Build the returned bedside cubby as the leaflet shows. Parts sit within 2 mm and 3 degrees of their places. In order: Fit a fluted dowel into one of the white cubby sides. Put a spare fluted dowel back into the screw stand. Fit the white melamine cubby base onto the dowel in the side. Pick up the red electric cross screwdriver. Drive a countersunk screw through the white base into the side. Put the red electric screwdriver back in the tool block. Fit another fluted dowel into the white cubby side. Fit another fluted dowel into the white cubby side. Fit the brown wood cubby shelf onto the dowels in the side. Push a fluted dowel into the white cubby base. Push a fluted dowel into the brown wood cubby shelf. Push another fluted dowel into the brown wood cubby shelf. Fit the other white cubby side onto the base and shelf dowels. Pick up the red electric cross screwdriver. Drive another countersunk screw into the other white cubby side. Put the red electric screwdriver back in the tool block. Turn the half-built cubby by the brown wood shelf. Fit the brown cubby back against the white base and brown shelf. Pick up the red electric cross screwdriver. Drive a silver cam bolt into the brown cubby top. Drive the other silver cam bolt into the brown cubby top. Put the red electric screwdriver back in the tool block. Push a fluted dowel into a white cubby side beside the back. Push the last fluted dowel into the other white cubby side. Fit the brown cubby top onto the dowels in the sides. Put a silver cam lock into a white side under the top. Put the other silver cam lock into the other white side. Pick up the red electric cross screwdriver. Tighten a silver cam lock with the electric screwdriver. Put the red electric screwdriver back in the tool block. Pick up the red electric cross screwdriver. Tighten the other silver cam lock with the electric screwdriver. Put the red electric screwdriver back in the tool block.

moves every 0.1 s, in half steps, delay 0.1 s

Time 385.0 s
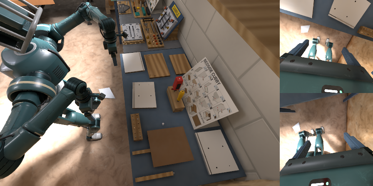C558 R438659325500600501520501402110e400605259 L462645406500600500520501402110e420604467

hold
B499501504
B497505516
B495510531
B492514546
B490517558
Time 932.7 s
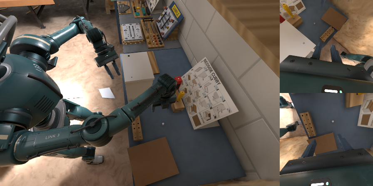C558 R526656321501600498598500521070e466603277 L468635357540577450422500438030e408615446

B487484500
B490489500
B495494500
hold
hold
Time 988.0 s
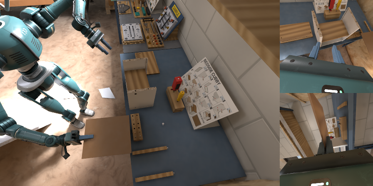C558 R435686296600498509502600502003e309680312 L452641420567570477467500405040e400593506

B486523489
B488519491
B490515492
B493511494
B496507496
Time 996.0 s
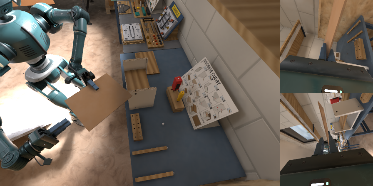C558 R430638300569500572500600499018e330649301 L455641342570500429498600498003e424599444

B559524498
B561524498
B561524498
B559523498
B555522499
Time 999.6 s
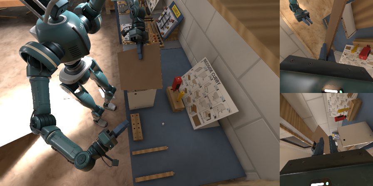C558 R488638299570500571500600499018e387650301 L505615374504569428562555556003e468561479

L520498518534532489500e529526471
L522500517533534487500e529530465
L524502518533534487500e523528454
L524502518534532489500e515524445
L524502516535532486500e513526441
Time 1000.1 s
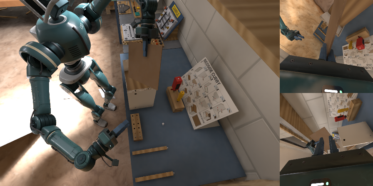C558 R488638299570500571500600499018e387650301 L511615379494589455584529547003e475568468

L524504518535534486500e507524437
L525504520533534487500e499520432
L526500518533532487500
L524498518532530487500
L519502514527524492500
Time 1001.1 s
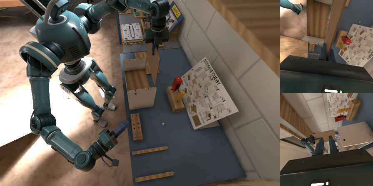C558 R488638299570500571500600499018e387649301 L521620386499600498599501515003e474578444

Le507506508
hold
hold
L500500500
hold
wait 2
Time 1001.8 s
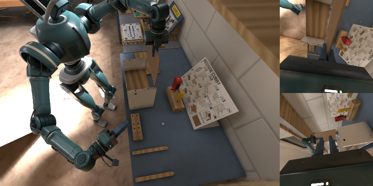C558 R488638299570500571500600499018e387649301 L520621386499600498599501514003e475579445

hold
hold
L498498501
hold
L498498501
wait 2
L498502501502498499500
L498504501504498499500
L497506503506498500500
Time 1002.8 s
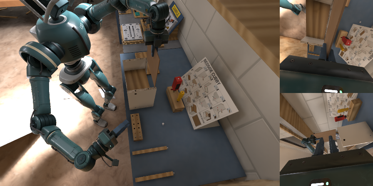C558 R488638299570500571500600499018e387649301 L520621386500600500599500515003e475579445

L497508503507498501500
L497506503506498500500
L499504503504498500500
L498500501
hold
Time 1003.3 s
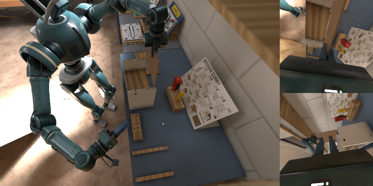C558 R488638299570500571500600499018e387649301 L520623387499600504599500517003e475580444

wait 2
L500500500
L500502500
hold
L501502502
hold
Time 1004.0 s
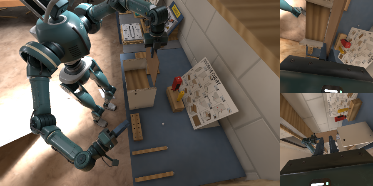C558 R488638299570500571500600499018e387649301 L520623387499600504599500517003e475580444

hold
L500500500
L500502500
hold
L497500499
L497500499
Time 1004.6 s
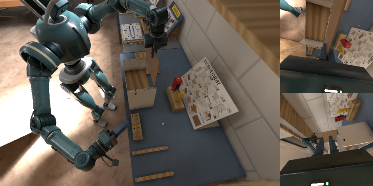C558 R488638299570500571500600499018e387649301 L520624387499600504599500517003e475580444

L497500499
L498502501
hold
hold
L500500500
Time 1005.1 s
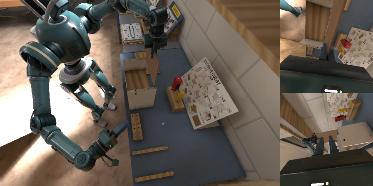C558 R488638299570500571500600499018e387649301 L519624387499600504599500517003e475579445

L500502500
hold
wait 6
L501498497498502501500
hold
L501500497497500499500
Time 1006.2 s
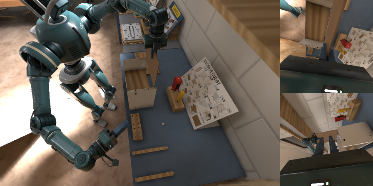C558 R488638299570500571500600499018e387649301 L520625386499600503599500516003e475580444

L499500498
hold
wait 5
L501500497
L501500497498502501500
hold
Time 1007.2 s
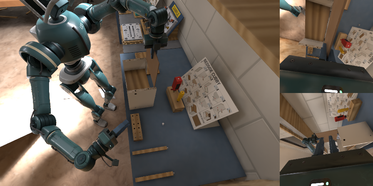C558 R488638299570500571500600499018e387649301 L520625386499600503599500517003e475580444

hold
L499502498
hold
hold
hold
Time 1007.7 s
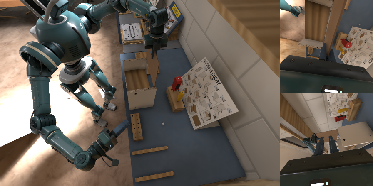C558 R488638299570500571500600499018e387649301 L520625386499600503599500516003e476580445

L499500498
L499502498
L499502498498498501500
hold
hold
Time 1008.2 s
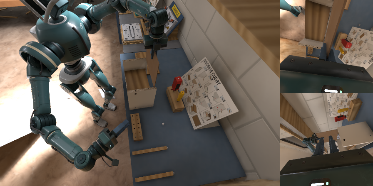C558 R488638299570500571500600499018e387649301 L520626386499600503599500517003e476580445

hold
L501500497497502499500
L501502497
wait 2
L501500497
L501502497498500501500
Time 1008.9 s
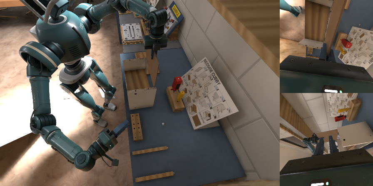C558 R488638299570500571500600499018e387649301 L520626386500600503599500516003e476580445

L499502498
hold
L499500498497498499500
hold
L501500497498500501500
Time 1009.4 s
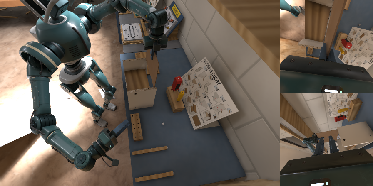C558 R488638299570500571500600499018e387649301 L520627386500600503599500517003e476580445

hold
L501502497
hold
hold
hold
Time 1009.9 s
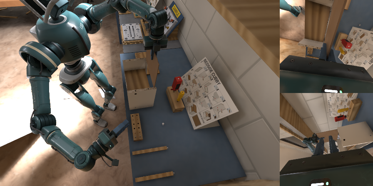C558 R488638299570500571500600499018e387649301 L520627386499600503599500517003e476580445

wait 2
L499504498
L499510498
L500514500496500500500
L499520503
L499526503496500500500
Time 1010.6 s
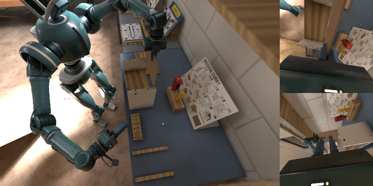C558 R488638299570500571500600499018e387649301 L520630387500600502599500517003e477580448

L499532503496500500500
L499540503
L499548503
L500556500e520526513
L500560500e519528510
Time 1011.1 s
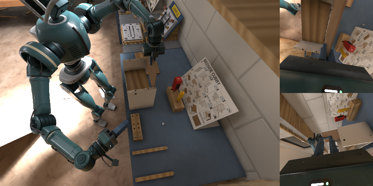C558 R488638299570500571500600499018e387649301 L519644387500600500599500516003e481582452

L500560500
L500558500
L500558500
L500560500
L500560500
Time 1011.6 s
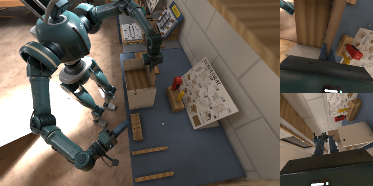C558 R488638299570500571500600499018e387649301 L519658387500600500599500516003e484589453

L500558500
L500556500
L500552500e512532502
L500544500e510530504
L500532500
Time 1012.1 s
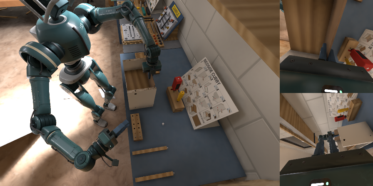C558 R488638299570500571500600499018e387649301 L519673387500600500599500516003e487597453

L500522500
L500516500
L500512500
L500510500
L500508500
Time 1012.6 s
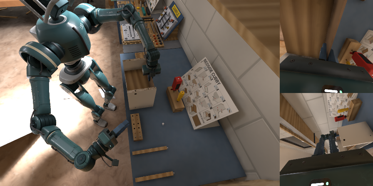C558 R488638299570500571500600499018e387649301 L519677387500600500599500516003e487599452

hold
hold
hold
L500512500
L500514500
L500516500
L500518500
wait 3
L500516500
L500512500
L500506500
L500502500498500501517
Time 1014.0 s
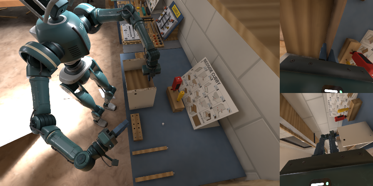C558 R488638299570500571500600499018e387650301 L519677387500600500599500516003e487600452

L500496500
L500486500
L500462500
L500444500
L500438500
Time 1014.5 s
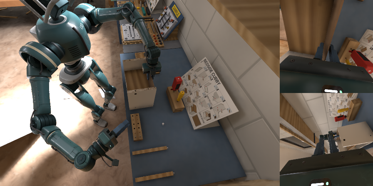C558 R488638299570500571500600499018e387649301 L519668387500600499599500516020e487596453

L500446500
L500466500
L500488500
L500498500
hold
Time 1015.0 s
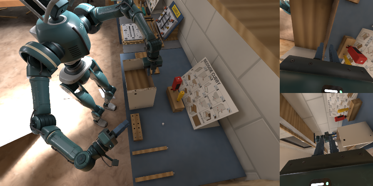C558 R488638299570500571500600499018e387649301 L519662387500600499599500516020e486593454

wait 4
B501499500
hold
B502499500
hold
B503499500
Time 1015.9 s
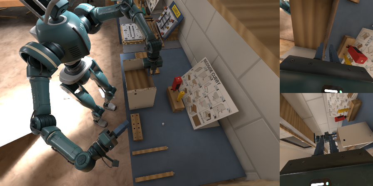C558 R489638299570500571500600499018e388649300 L520662387500600499599500516020e486593453

B503499500
B503499500
B503498500
B504498500
B504498500
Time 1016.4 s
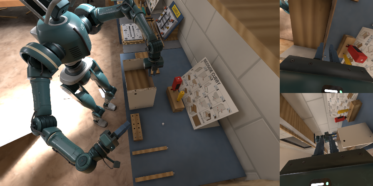C558 R490638297570500571500600499018e389649299 L521662385500600499599500516020e488593452

B504499500
B504498500
B504498500
B505498500
B505498501
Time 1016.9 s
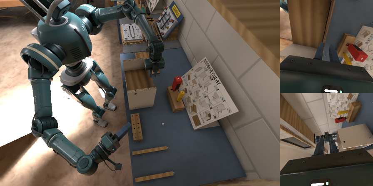C558 R491638295570500571500600499018e391649297 L522662383499600499599501516020e489593450

B505498501
B505498500
B505498500
B505498500
B505498500
